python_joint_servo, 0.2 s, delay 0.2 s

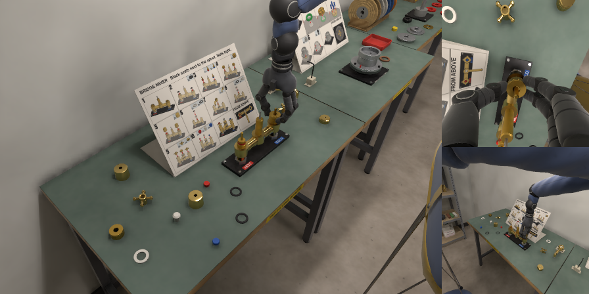R joints 91 63 -116 117 -67 -11 -30, 595 -406 112, 1 0 -100, -99 13 -1, 27, tips 0 -26 176, 15 24 177, -15 25 178. Torso joints 900. Camera 313 507 844, 34 -64 -69, -88 -47 0
arm.servo_j([1.589, 1.094, -2.030, 2.045, -1.161, -0.200, -0.531])
arm.gripper.move(0.027)
arm.move_thumb(0.000, -0.026, 0.176)
arm.move_index(0.015, 0.024, 0.177)
arm.move_middle(-0.015, 0.025, 0.178)
torso.move(0.900)

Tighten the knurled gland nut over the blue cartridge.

arm.servo_j([1.557, 1.105, -1.986, 2.047, -1.181, -0.208, 0.236])
arm.gripper.move(0.013)
arm.move_thumb(0.000, -0.012, 0.171)
arm.move_index(0.015, 0.014, 0.175)
arm.move_middle(-0.015, 0.014, 0.175)
